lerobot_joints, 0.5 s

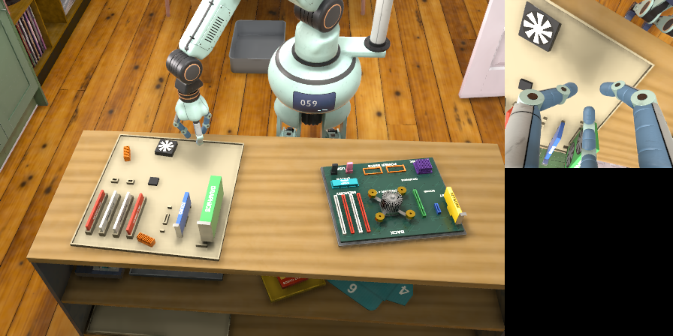R joints 42 34 97 4 46 -130, 388 -353 116, 0 1 -100, 10 99 1, 36, tips 0 -26 146, 23 13 146, -22 13 147. Torso joints 320. Base. Camera 1472 -49 1176, -67 -9 -74, -9 100 -4
{"j1.pos": 42.4, "j2.pos": 34.3, "j3.pos": 97.0, "j4.pos": 4.4, "j5.pos": 46.0, "j6.pos": -129.7, "grip.pos": 25, "thumb_x.pos": 0.0, "thumb_y.pos": -26.3, "thumb_z.pos": 146.4, "index_x.pos": 22.6, "index_y.pos": 12.8, "index_z.pos": 146.5, "middle_x.pos": -22.3, "middle_y.pos": 13.2, "middle_z.pos": 146.6, "t1.pos": 319.9, "forward.pos": 0.0, "left.pos": 0.0, "turn_left.pos": 0.0}

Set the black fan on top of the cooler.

{"j1.pos": 51.8, "j2.pos": 42.6, "j3.pos": 85.1, "j4.pos": 4.4, "j5.pos": 49.8, "j6.pos": -137.5, "grip.pos": 26, "thumb_x.pos": 0.0, "thumb_y.pos": -26.8, "thumb_z.pos": 146.5, "index_x.pos": 22.8, "index_y.pos": 12.4, "index_z.pos": 146.4, "middle_x.pos": -22.5, "middle_y.pos": 14.1, "middle_z.pos": 146.7, "t1.pos": 319.9, "forward.pos": 0.0, "left.pos": 0.0, "turn_left.pos": 0.0}
